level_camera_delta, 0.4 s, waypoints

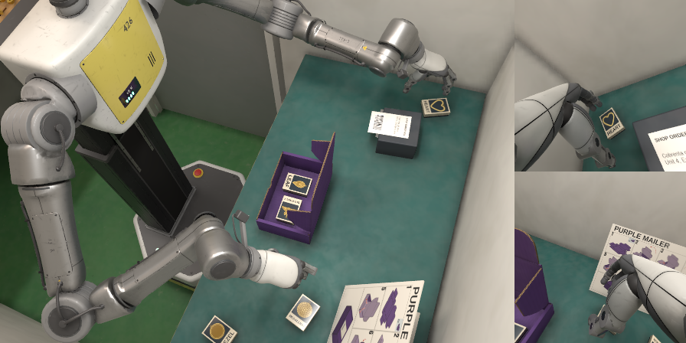R -50 996 295, 14 94 31, 92 -1 -39, 42, tips 12 11 130, 16 91 132, 7 47 80, -11 43 71. L 351 1072 815, -2 100 1, -100 -2 2, 92, tips 10 3 134, 26 -105 136, 7 -106 135, -11 -43 71. Base. Camera 1188, -12 87 47, 99 13 0

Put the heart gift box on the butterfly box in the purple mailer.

R500500500500500500501t499499500i500500500m500500500r500500500 L543557507500496498499t500500500i500499500m500500500r500500500
